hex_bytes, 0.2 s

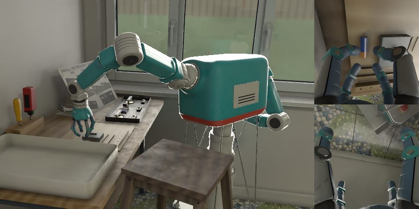R 444 738 1695, 0 100 -3, -73 2 69, 126, tips 0 -73 123, 72 0 123, 0 72 123, -72 0 123. L -303 497 1216, 2 99 15, -62 -11 78, 34, tips 0 24 123, 23 0 123, 0 -23 123, -23 0 123. Base. Camera 1291, 1 29 96, 100 -3 0

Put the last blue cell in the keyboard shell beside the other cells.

8008008008008008000008008008008008008008008008008008008008057FC84284A84482BBB7800800800800800800800800800800800800800800800
